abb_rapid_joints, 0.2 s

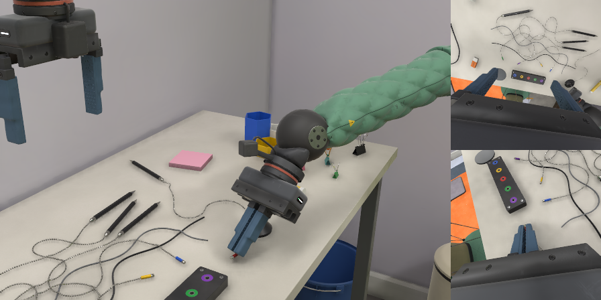R joints 117 71 -124 135 -76 36 -21, 577 -216 24, 19 68 -71, 96 -26 0, 3. L joints 115 31 -91 101 113 -96 72, 710 -6 278, 0 1 -100, 0 -100 -1, 110. Torso joints 461. Camera 242 400 482, 47 -80 -39, -86 -51 0
T_ROB_R: MoveAbsJ [117.0,70.8,-124.0,135.2,-75.7,35.8,-21.5], vmax, fine, tool0;
T_ROB_R: g_MoveTo 3.4;
T_ROB_L: MoveAbsJ [115.0,30.8,-91.2,101.4,113.0,-95.6,72.0], vmax, fine, tool0;
T_ROB_L: g_MoveTo 110.0;
Set_torso [460.7];

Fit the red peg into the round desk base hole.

T_ROB_R: MoveAbsJ [121.3,68.3,-122.5,134.9,-76.0,45.2,-16.1], vmax, fine, tool0;
T_ROB_R: g_MoveTo 0.0;
